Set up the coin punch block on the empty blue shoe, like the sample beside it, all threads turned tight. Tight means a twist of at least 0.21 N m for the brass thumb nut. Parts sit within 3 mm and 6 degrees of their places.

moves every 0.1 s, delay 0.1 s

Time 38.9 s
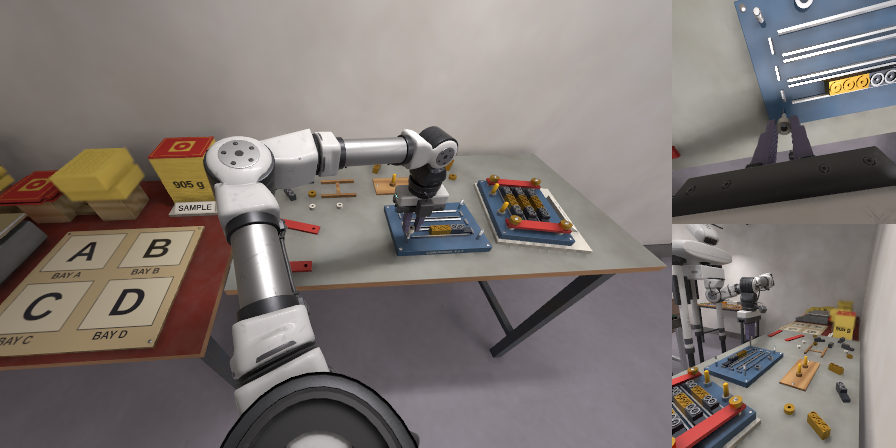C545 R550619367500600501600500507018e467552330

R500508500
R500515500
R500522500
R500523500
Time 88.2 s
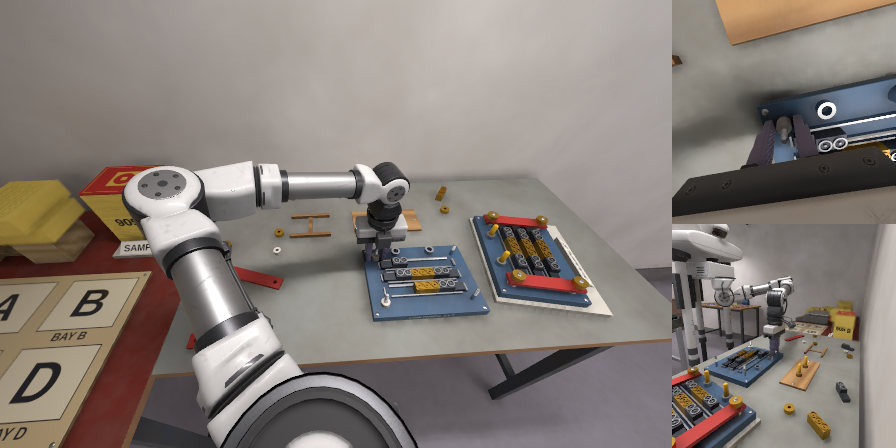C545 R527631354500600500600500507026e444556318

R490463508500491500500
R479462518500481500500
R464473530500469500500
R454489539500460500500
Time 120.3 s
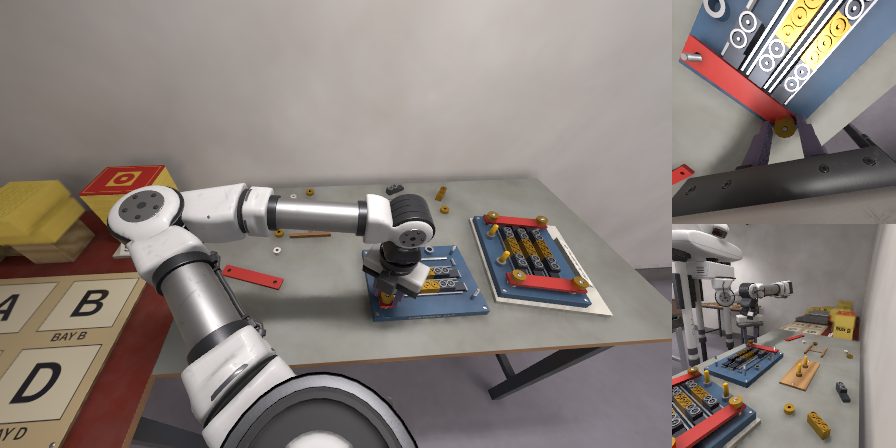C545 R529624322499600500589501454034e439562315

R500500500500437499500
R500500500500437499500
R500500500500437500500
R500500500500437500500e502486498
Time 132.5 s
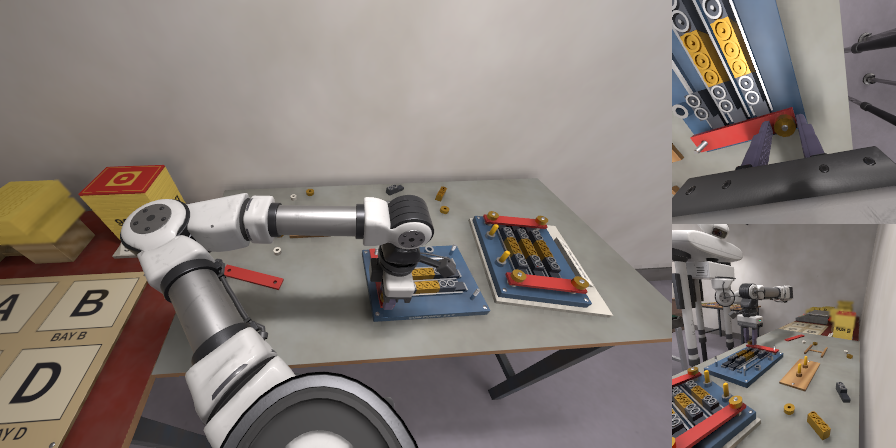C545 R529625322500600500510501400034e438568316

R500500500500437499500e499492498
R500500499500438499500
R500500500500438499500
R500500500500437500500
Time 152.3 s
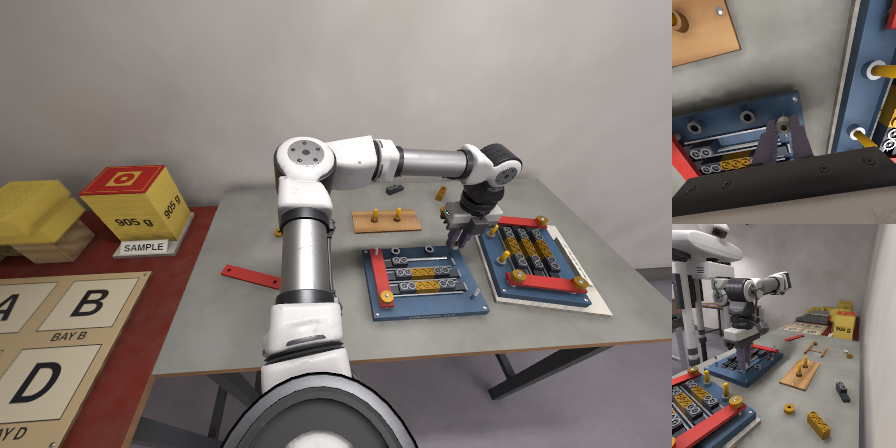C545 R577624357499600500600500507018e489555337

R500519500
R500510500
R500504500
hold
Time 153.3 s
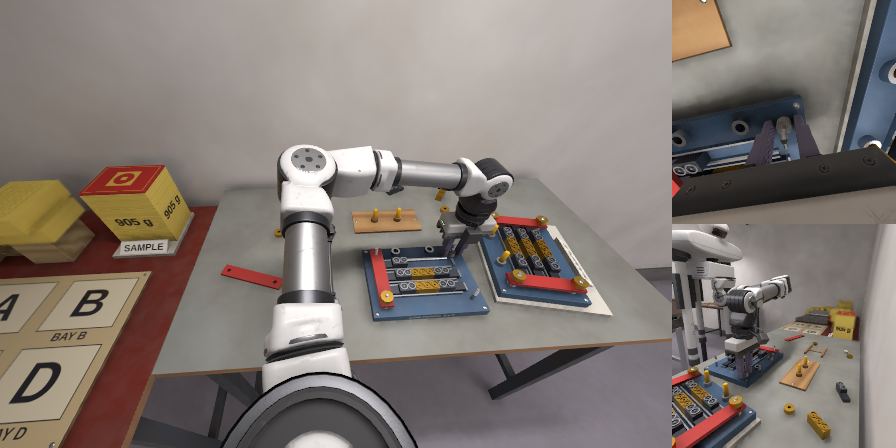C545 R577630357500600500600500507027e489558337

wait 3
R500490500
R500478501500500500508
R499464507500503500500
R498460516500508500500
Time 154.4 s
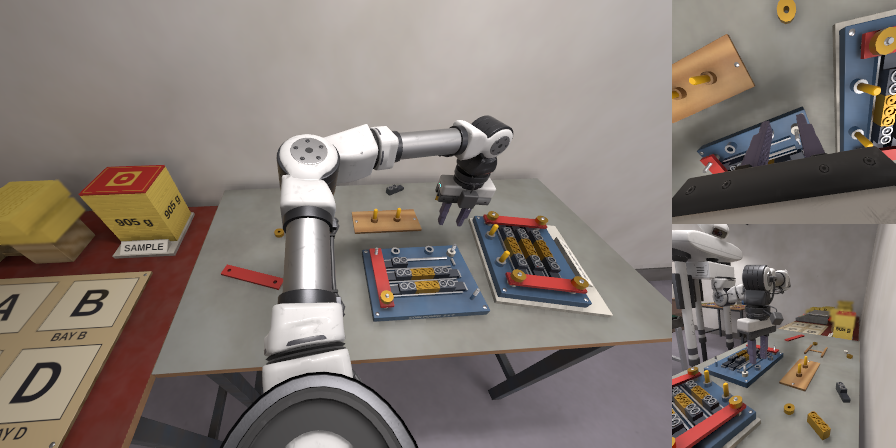C545 R575615375500600500598500479035e492555337

R492501559500525500500
R492501556501522500500
R494502545501517499500
R496501532501511500500
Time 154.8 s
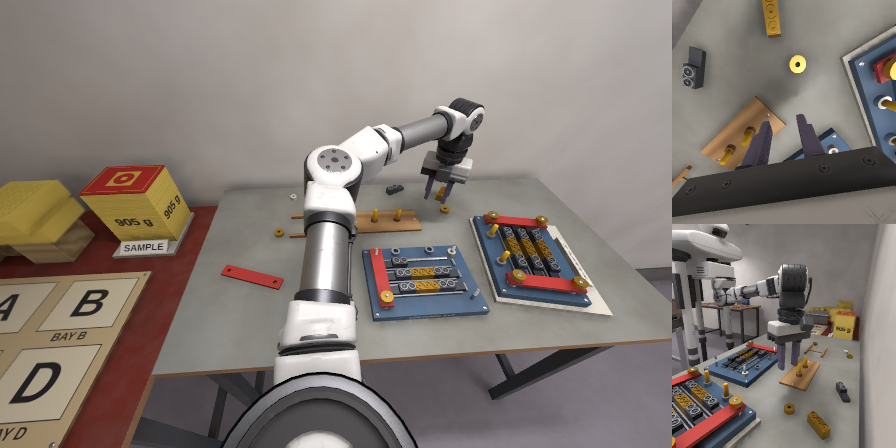C545 R572615395500600499588500453035e500559338

R498501517501505500500
hold
hold
hold
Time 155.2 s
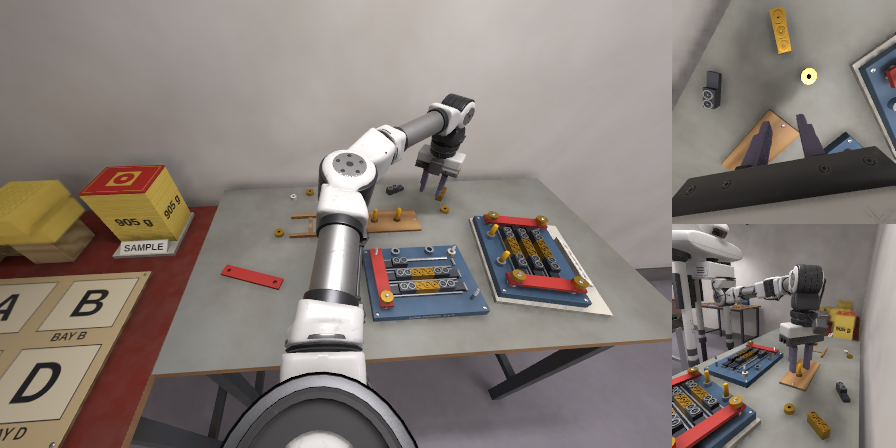C545 R571615401500600500585500447035e505561338

R501500500500500500500
B504495500
R500500500 B512486500
B522476500
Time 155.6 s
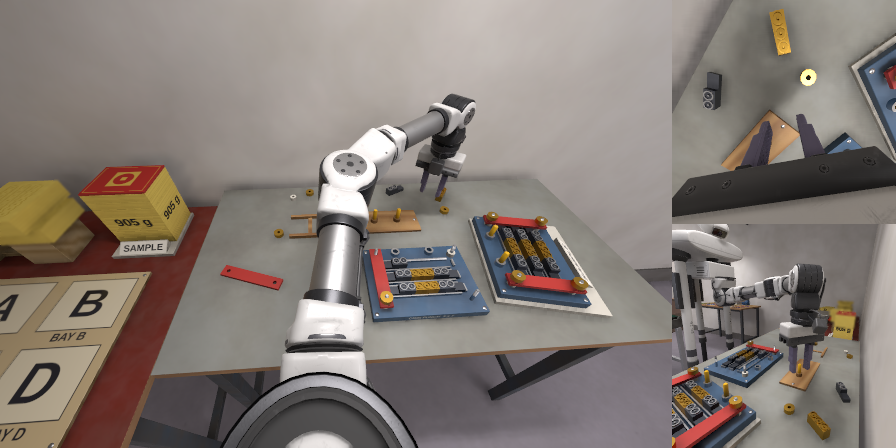C544 R571614402500600500585500447035e506561339

B528468500
B531465500
B530465500
B526470500
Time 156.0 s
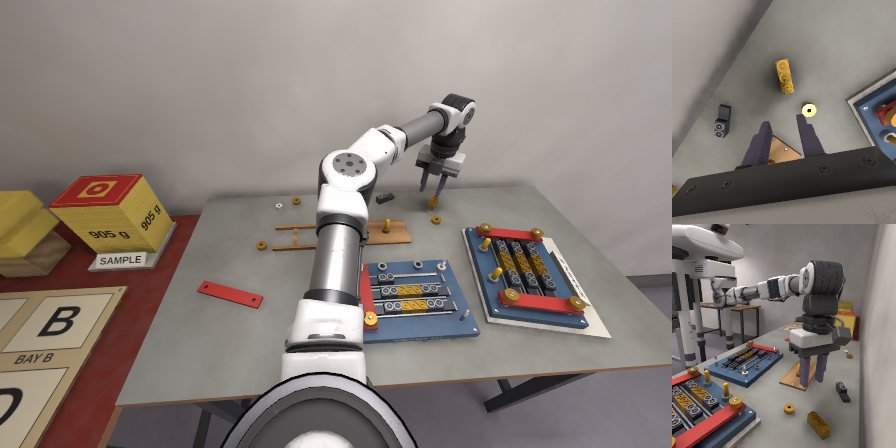C545 R571615401500600500585500447035e505561338

B519478500
B510489500
hold
hold
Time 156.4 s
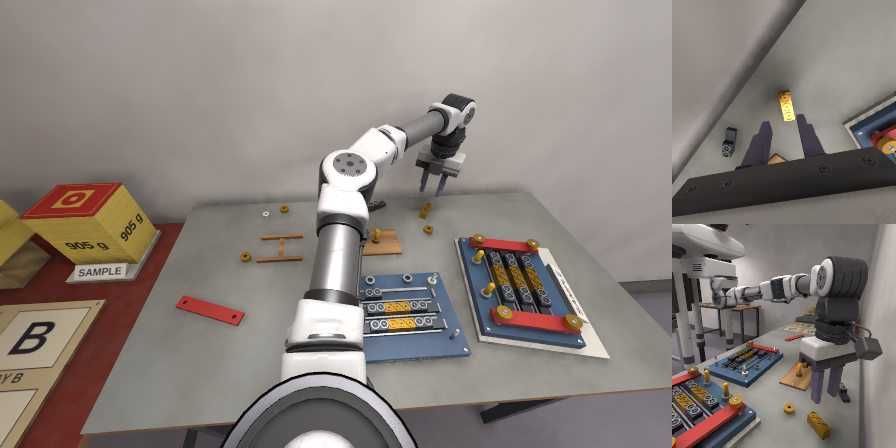C545 R571615401500600500585500447035e505561338

hold
hold
hold
hold
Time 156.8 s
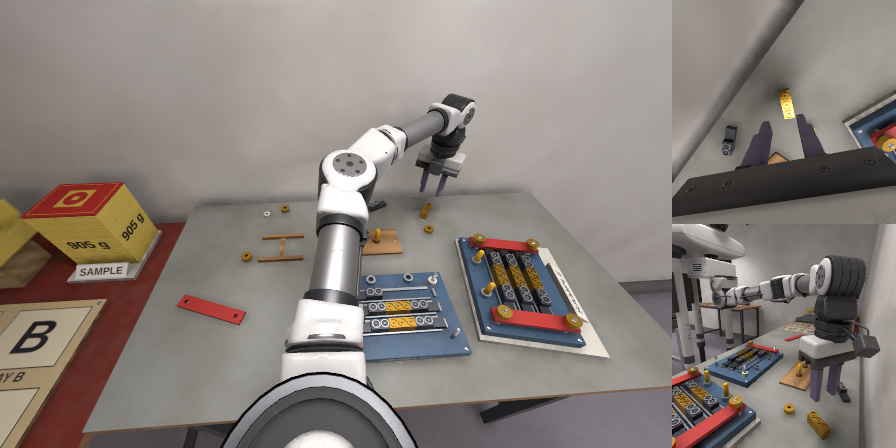C545 R571615401500600500585500447035e505561338

R503514500
R505529500
R505538499500501500500
R503536500
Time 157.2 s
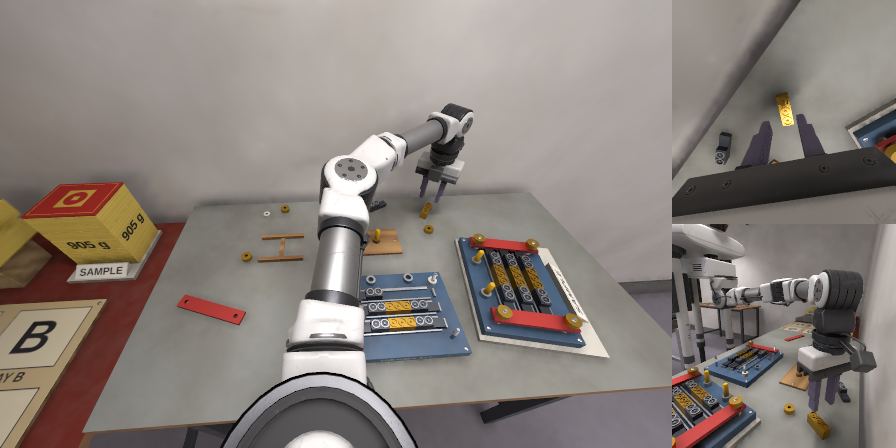C545 R572624401500600500584500446035e506565339

R502528500
R501520500
R500510500
hold
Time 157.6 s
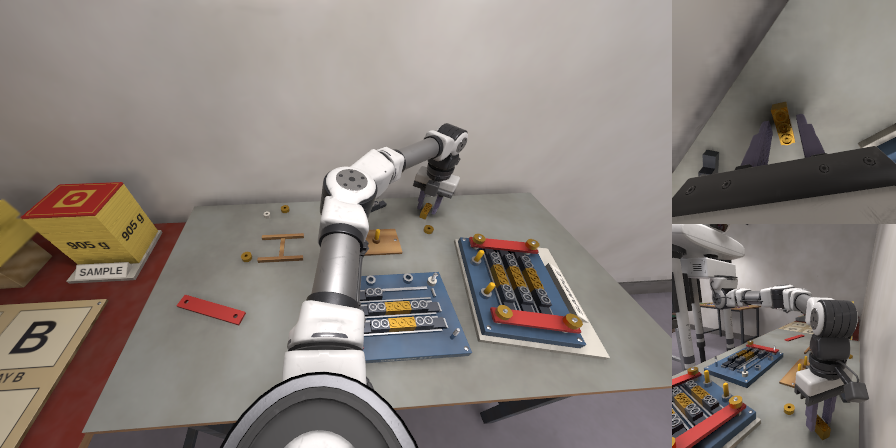C545 R573633401500600500584500446035e506570339

hold
R500500500500500500479
hold
hold
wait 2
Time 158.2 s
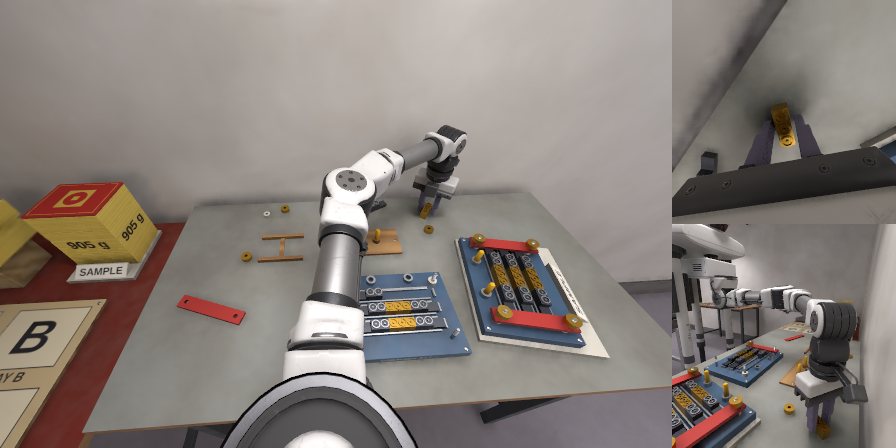C545 R573633401500600500584500446020e506570339

hold
hold
R500500500500500500492
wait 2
R500488500
R499475499500501500500
R496459493500504500500
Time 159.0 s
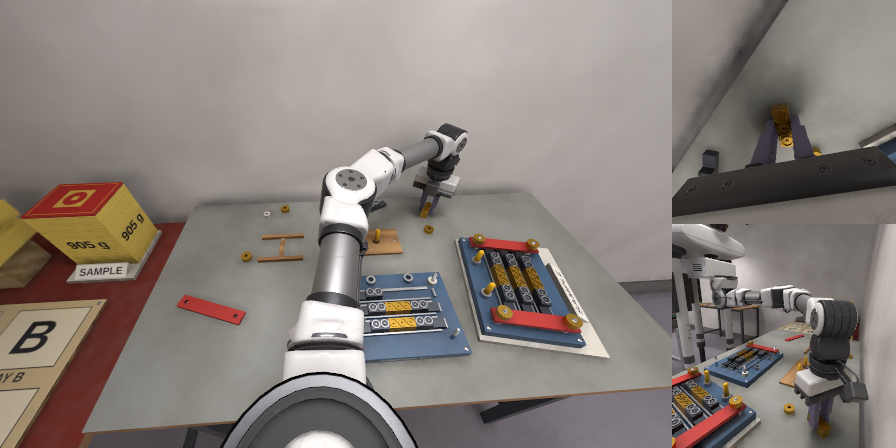C545 R573629401500600500584500445019e506568339

R492452483500509500500
R484457468500514500500
R476471454500517500500
R472486445500519500500
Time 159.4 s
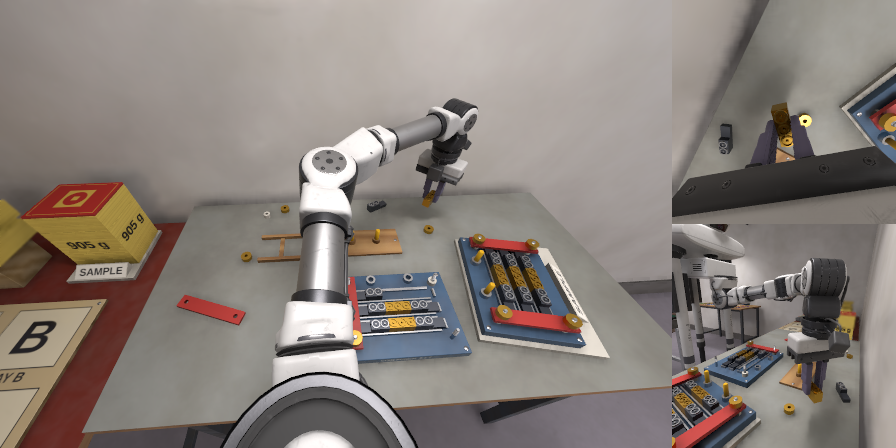C545 R568614392500600501575501434019e498560338

R471494443499520500500
R470499442499521501500
R470500441499522501500
R470500441499523500500
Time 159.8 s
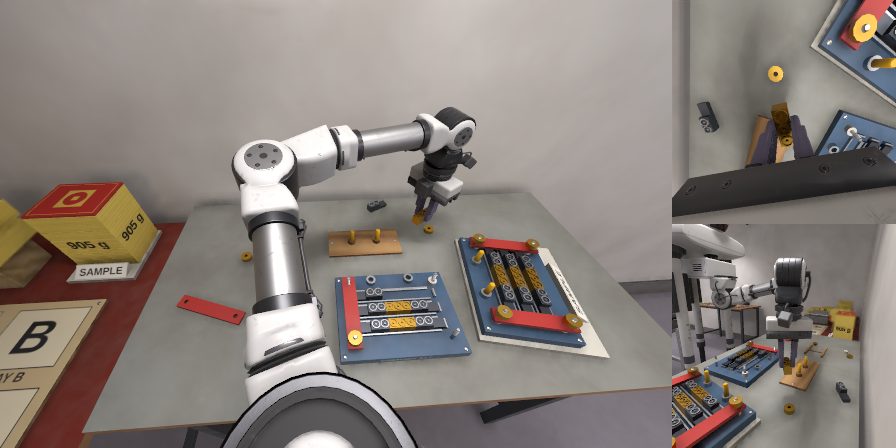C545 R555612366500600501551501414019e470554332

R470500441499522500500
R471500442499521500500
R471501442499520500500
R471501443499518500500
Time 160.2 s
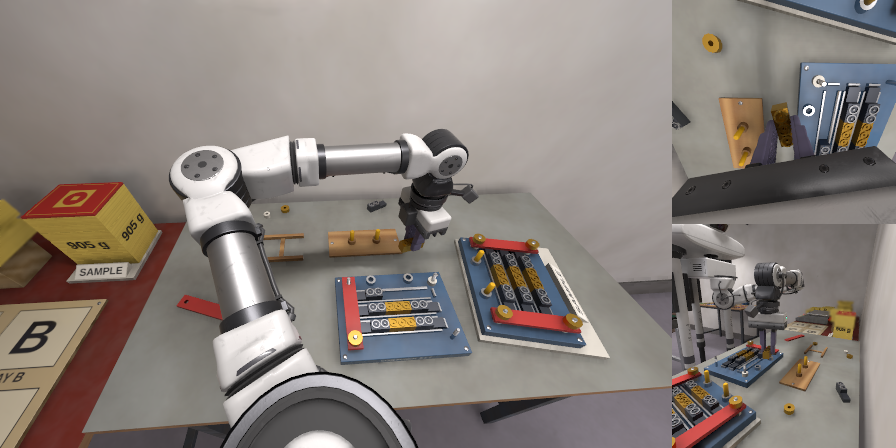C545 R543612343500600501523501403019e454553324

R473502446499516500500
R481508461499511500500
R490515478499507500500
R496513491
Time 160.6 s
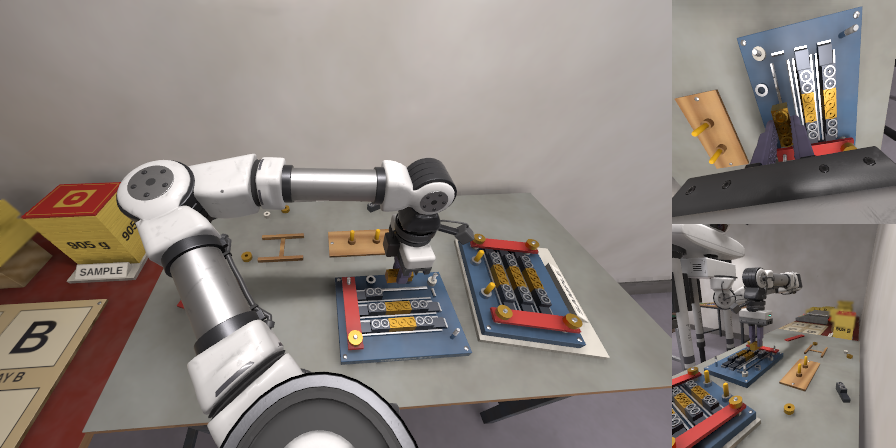C545 R535614328500600500508500400019e445554318

hold
hold
hold
hold
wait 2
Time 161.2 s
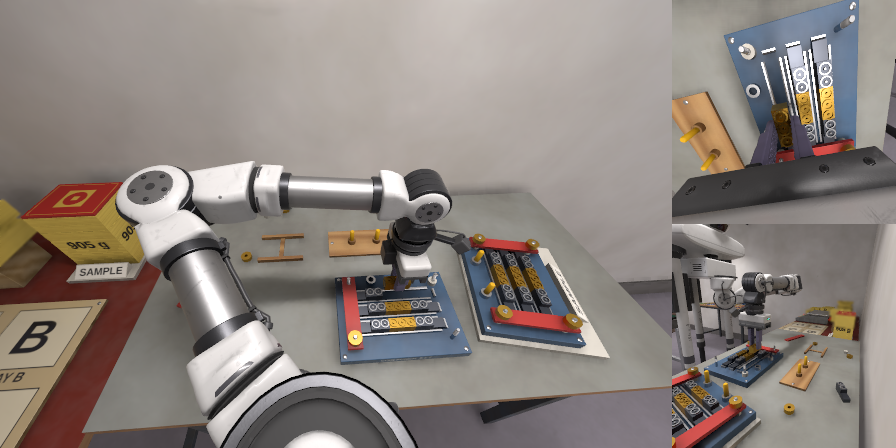C545 R535617326500600500506500400019e444556318

R502507500
R503515501
R502517501
R501514500
R500513499
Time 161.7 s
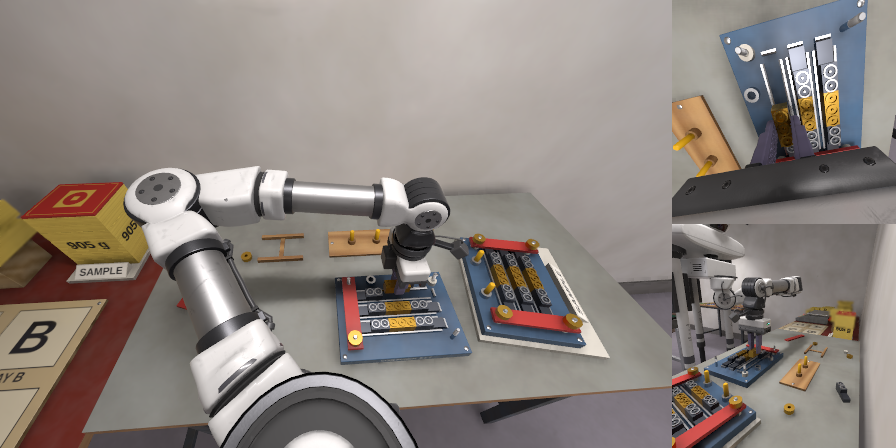C545 R535622326500600500506500400019e444558319

R499513499
R499512500
R498510500
R499505500
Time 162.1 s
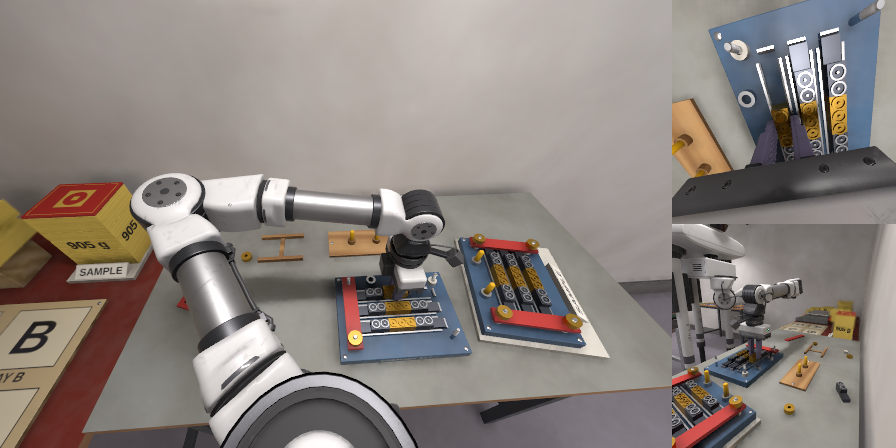C545 R535627326500600499506499400019e444560319

hold
hold
R500500500500500500510
R500500500500500500508
hold
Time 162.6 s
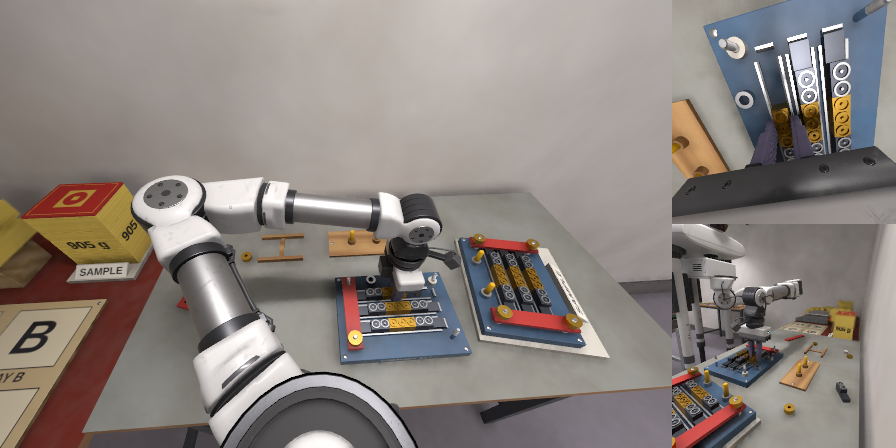C545 R535628326500600500506500400019e444561319

hold
hold
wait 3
R500488500e499498499
R500475503500499500518
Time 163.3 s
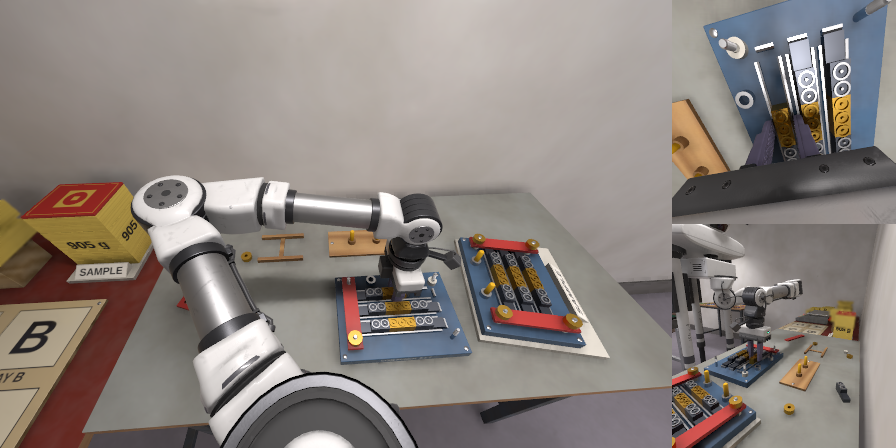C545 R535628326500600500506500400027e444561319

R500467518500497500500
R500468536500495500500
R500479553500492500500
R499492563500491500500
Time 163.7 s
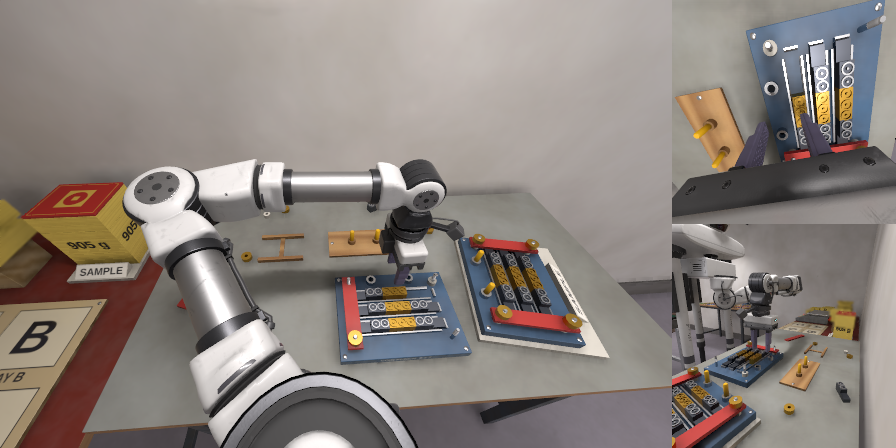C545 R535616336500600500511500401045e445557319

R499499569500489500500
R499500570500488500500
R500500570501488500500
R500501570501488500500
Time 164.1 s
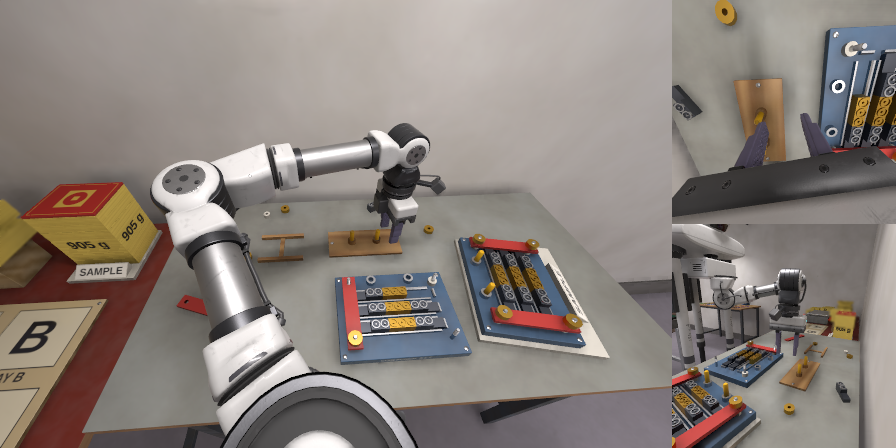C545 R534615363500600499526499404045e451557323

R499501571501488500500
R499502570501489500500
R500510567501490501500
R500520560501491501500
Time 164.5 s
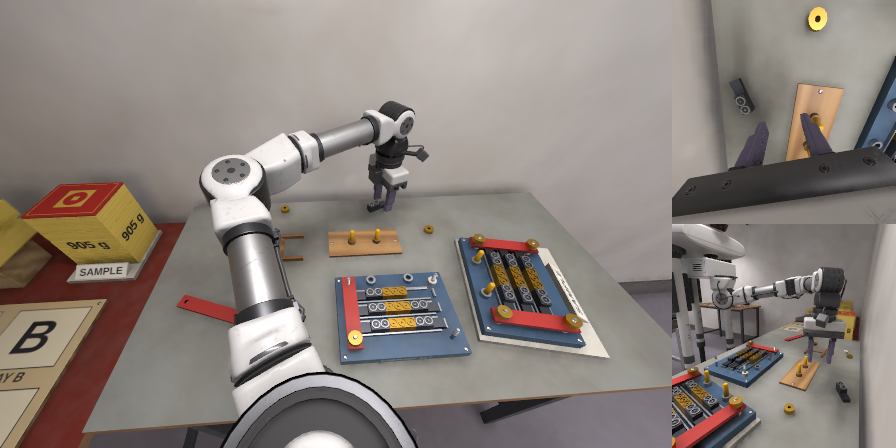C545 R534616394500600499543499410045e468560332

R500528541501493500500
R499529522502495500500
R500520508
R500508503
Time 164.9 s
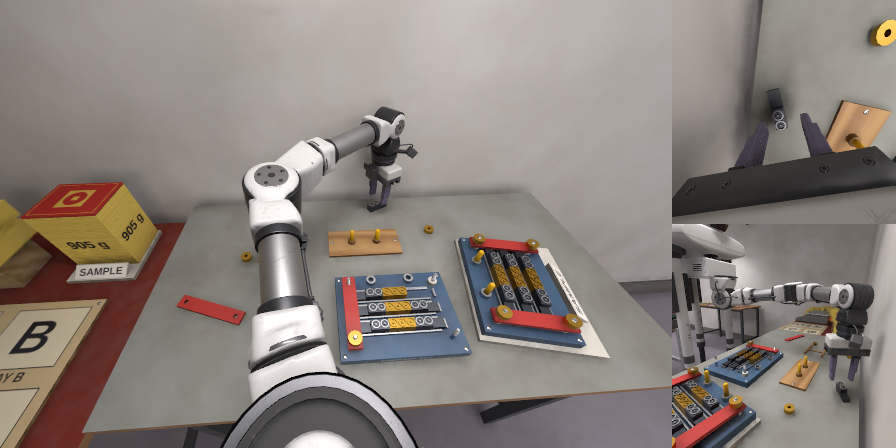C545 R534625406500600500549500413045e475565336

hold
R500500500500500500500
hold
R500502500
R500509500
R499516500
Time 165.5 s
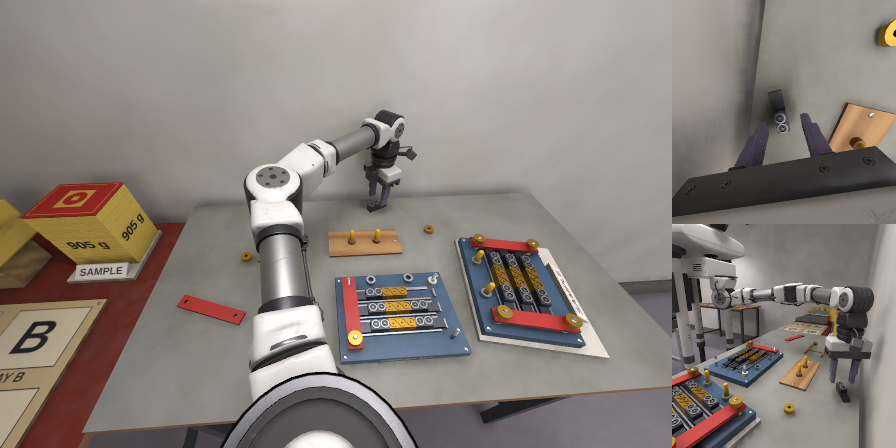C545 R534626406500600500549500413045e475567336

R499519500
R500516500
R500510500
hold
